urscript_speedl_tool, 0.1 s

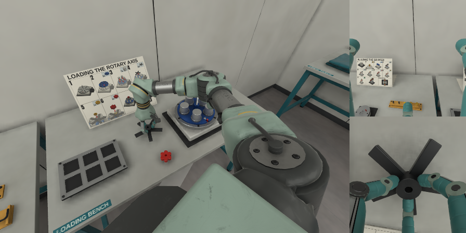R -136 609 514, 0 100 0, -96 0 -29, 31, tips 0 -23 146, 22 12 147, -20 12 146. L -555 39 -55, -64 7 76, 67 -43 61, 142, tips 0 82 147, 71 -41 147, -71 -41 147. Base. Head -46 46. Camera 674, 0 72 69, 100 0 0

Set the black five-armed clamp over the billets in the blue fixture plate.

speedl(in_tool([0.003, -0.003, -0.022, 0.00, 0.00, 0.00]), a=5) # right
rq_move(225) # right
set_thumb([0.000, 0.000, 0.000]) # right
set_index([0.000, 0.000, 0.000]) # right
set_middle([0.000, 0.000, 0.000]) # right
speedl(in_tool([0.000, 0.000, 0.000, 0.00, 0.00, 0.00]), a=5) # left
rq_move(0) # left
set_thumb([0.000, 0.000, 0.000]) # left
set_index([0.000, 0.000, 0.000]) # left
set_middle([0.000, 0.000, 0.000]) # left
set_base([0.000, 0.000, 0.00])
set_head([0.00, 0.00])
